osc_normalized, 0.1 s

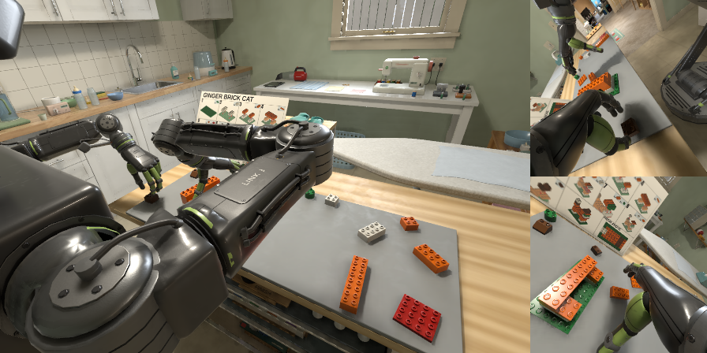R 437 39 102, 0 0 -100, 99 -12 0, 96, tips 16 -31 112, 21 123 113, 4 122 114, -12 125 110, -29 118 91. L 387 299 60, 1 -3 -100, -6 100 -3, 46, tips 15 -16 124, 24 -77 125, 6 -77 125, -10 -40 66, -21 -39 59. Base. Camera 0 -407 490, 72 47 -51, 52 -86 -6

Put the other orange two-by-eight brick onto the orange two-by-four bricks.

[-0.023, -0.147, -0.009, 0.007, 0.002, 0.030, -1.00, 0.000, 0.000, 0.000, 0.000, 0.000, 0.000, 0.000, 0.000, 0.000, 0.000, 0.000, 0.000, 0.000, 0.000, 0.000, 0.000, 0.000, 0.000, 0.000, 0.000, 0.000, 0.05, 0.000, 0.000, 0.000, 0.000, 0.000, 0.000, 0.000, 0.000, 0.000, 0.000, 0.000, 0.000, 0.000, 0.000, 0.000, 0.000, 0.000, 0.000]
